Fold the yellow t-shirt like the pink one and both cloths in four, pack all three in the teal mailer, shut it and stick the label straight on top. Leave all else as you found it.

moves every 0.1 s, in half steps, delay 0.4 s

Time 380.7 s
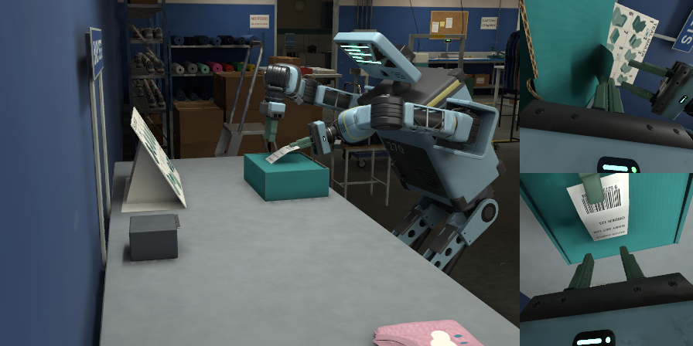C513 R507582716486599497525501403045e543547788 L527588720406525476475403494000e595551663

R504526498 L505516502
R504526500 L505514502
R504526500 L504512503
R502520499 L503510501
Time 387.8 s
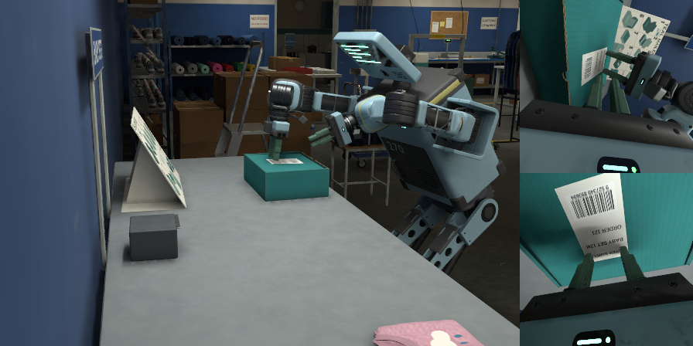C513 R511596715487599497526501403045e540555789 L544582717410541485460409493013e602547653

R519502506 L521478425501518479500e596500451
R518504505 L519480426498518479500
R518508505 L521480425498518479500
R515510504 L521482425498518479500
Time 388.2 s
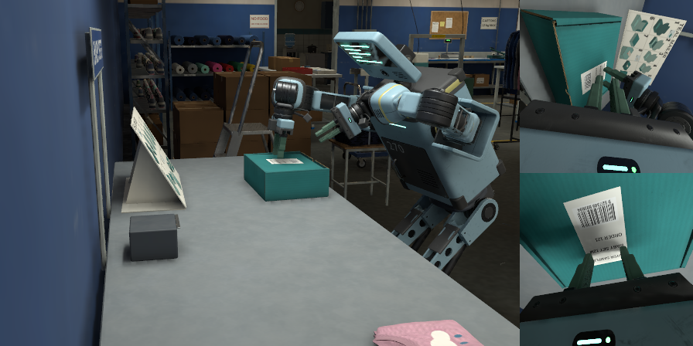C513 R515595716486599497526500403045e540554791 L549576701416555497445416498013e623544635

R510512502 L519486430498518479500
R505514502 L517490438497516481500
R501514502 L514492451497512486500
R500510500 L509494464499510489500
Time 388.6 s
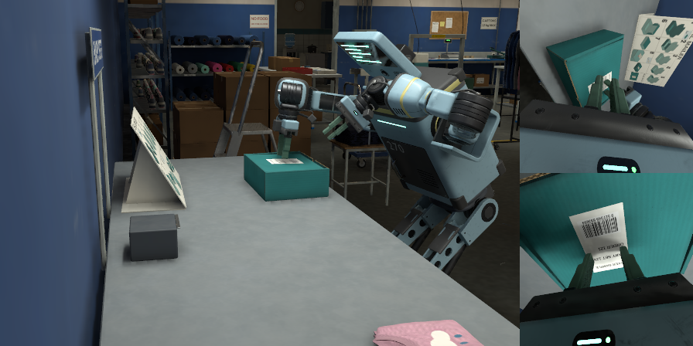C513 R519596717486599497526501403045e539555793 L554571685426567507434426506013e643545625

R500506500 L506498479
hold
hold
hold
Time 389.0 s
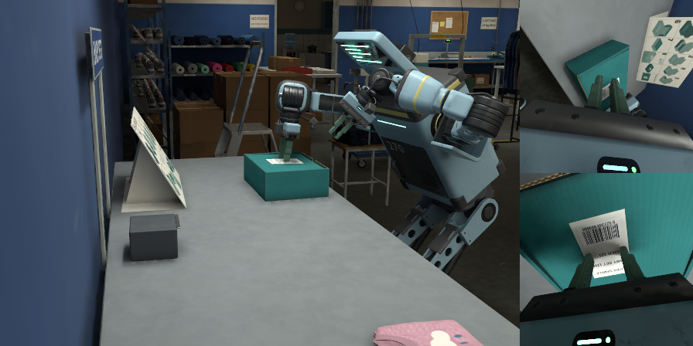C513 R520599717486599497526501403045e538556794 L557568673436575513426434515013e652547622

hold
hold
R500502500
R500506500
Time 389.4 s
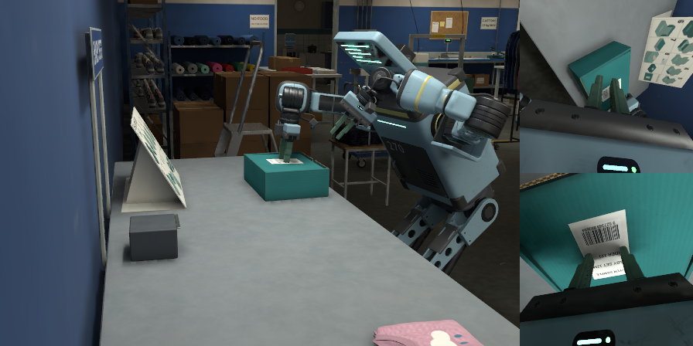C513 R520599717487599497526501403045e538557794 L558568671437576514425435516013e653548621

R498508501
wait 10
R503490501
R508482503500502500500
R518480505
R529488508
R534496510
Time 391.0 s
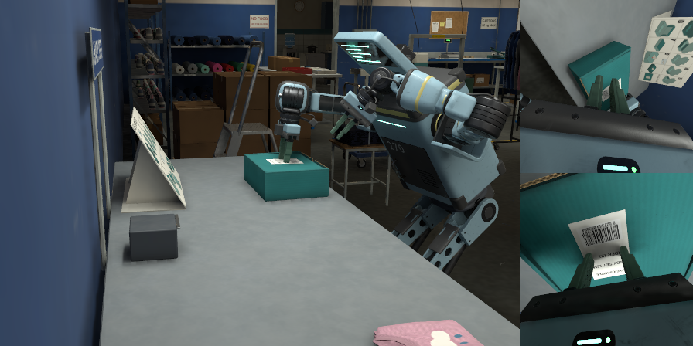C513 R520599717487599497526501403045e538557794 L558568671437576514425435516013e653548621

R533506508
R523518506
R515524504
R508518503500500500500
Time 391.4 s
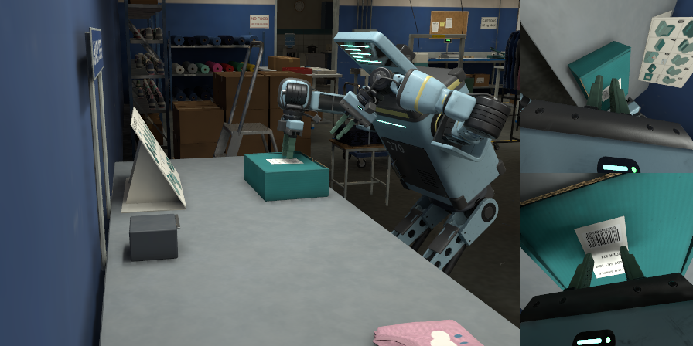C513 R524596718486599497525500403045e538555796 L558568671437576514425435516013e653548621

hold
hold
R500502500
R500504500
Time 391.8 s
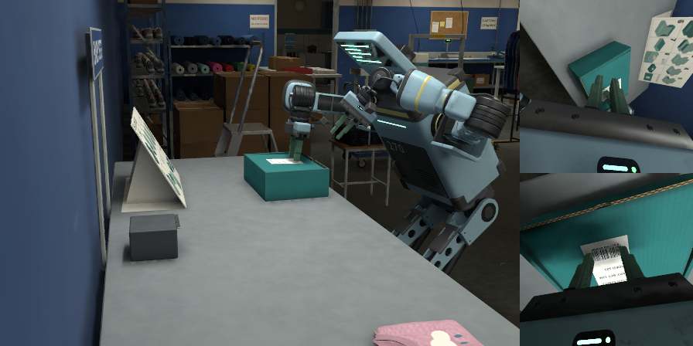C513 R529599720486599497525500403045e537557798 L558568671437576514425435516013e653548621

R499506498
hold
hold
hold
R499508498
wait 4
R499506498
hold
hold
R500492500 L500498496499500498540
R500474500 L503496492498502496540
R500454500 L504492489498502496540
R502442504 L506490486500502496540
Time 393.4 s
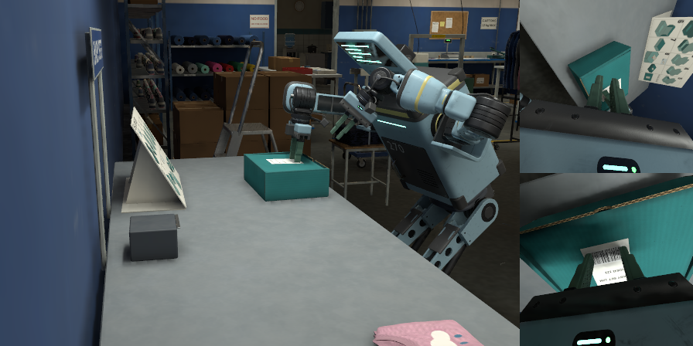C513 R529600720486599497525501403045e537557798 L558568671437576514425435516013e653548621

R501434515497502499500 L509488482500502496531
R500430527495506498500 L509488482497502495500
R500434540495510498500e501462542 L509488482497500495500
R500442551496510500500e504448554 L509488482497502495500
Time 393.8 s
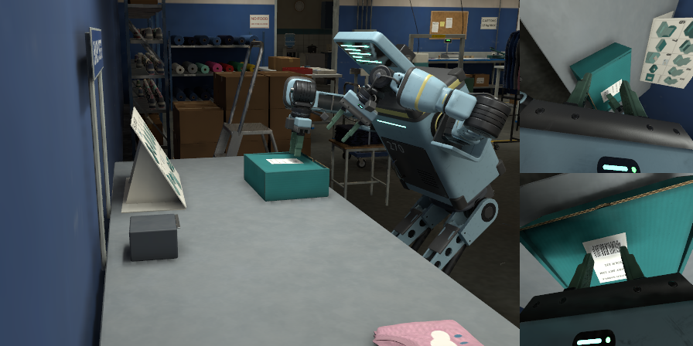C513 R529593720486599497525500403045e538555797 L558567669439578514424437517056e653548621

R502450559496510500500e503460565 L510490480499502494500
R503456565495512498500e501476566 L512492479499502494500
R504464567493516495500 L511492481499502494500
R505468569490520494500 L510494480497502495500
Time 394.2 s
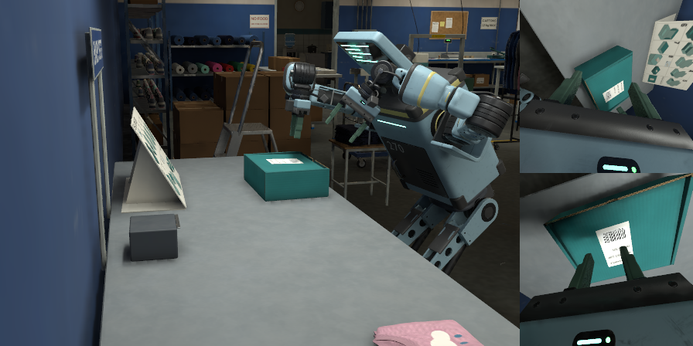C513 R530579727487599494520497402045e538548802 L560565665442580514422440519080e654547621

R507472573490522494500 L513494480497502495500
R507476573490522494500 L513494480499502494500
R509478573491522495500 L513494480499502494500
R509482573491520495500e517502581 L513496480496504493500
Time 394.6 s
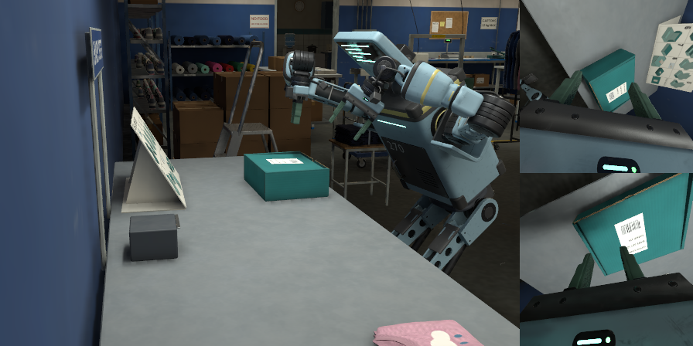C513 R531570741488599490509491401045e539542817 L563563661446583514420444521080e656547621

R510484575491520495500 L514494480496504493500
R512488574492520493500 L514494480499502494500
R511492568493516495500 L513496480499502494500
R510494562494514496500 L512500483
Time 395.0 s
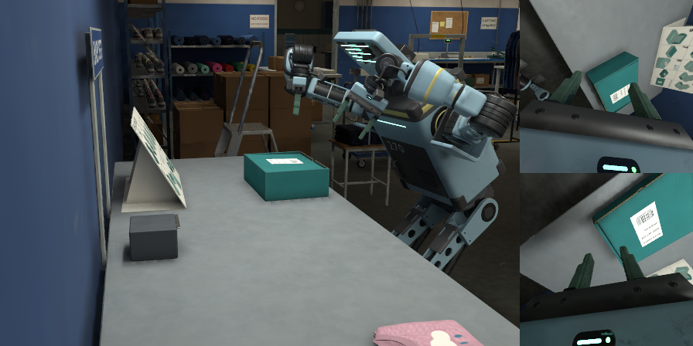C513 R532564757490598484493483402045e540543834 L566562657450585514418448523080e657547621

R507496550496512495500 L509500487498502496500
R505498538496508497500 L508500489
R503500519497504499500 L505500496499500498500
R501502506500502500500
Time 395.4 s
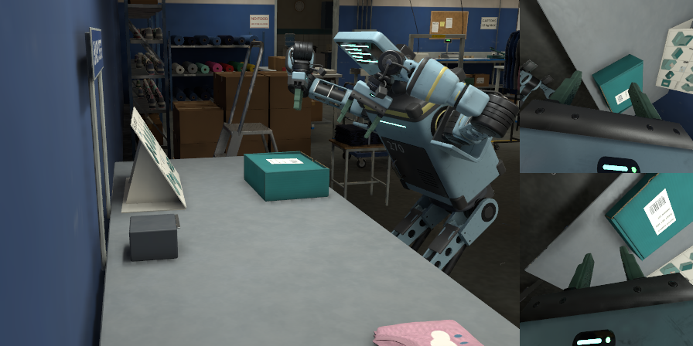C513 R535562772491597478479477405045e545545850 L569561652454588514416452526080e658547621

hold
hold
hold
hold
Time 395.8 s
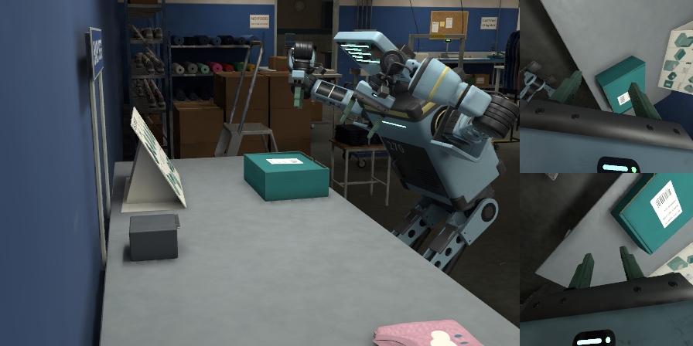C513 R536561779491597476473475407045e548547858 L570561651456589514415454526080e659547621

hold
hold
hold
hold
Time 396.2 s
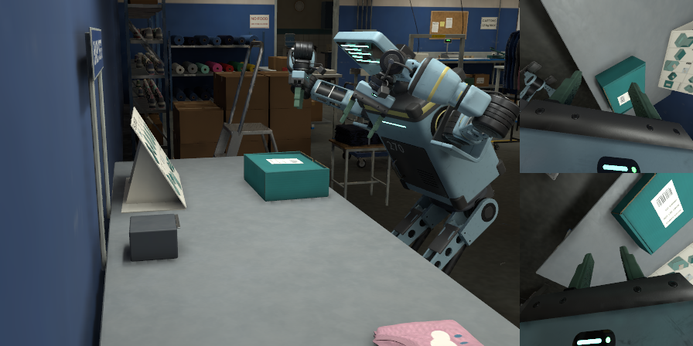C513 R536562779491597477473475407045e548547858 L570561651456589514415454526080e659547621

hold
hold
hold
hold
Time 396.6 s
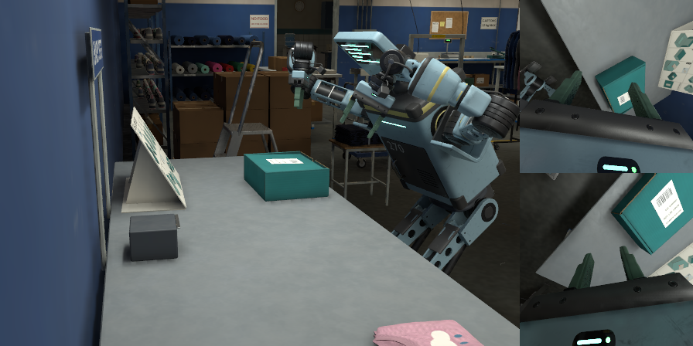C513 R536562779491597477473475407045e548547858 L570561651456589514415454526080e659547621

done
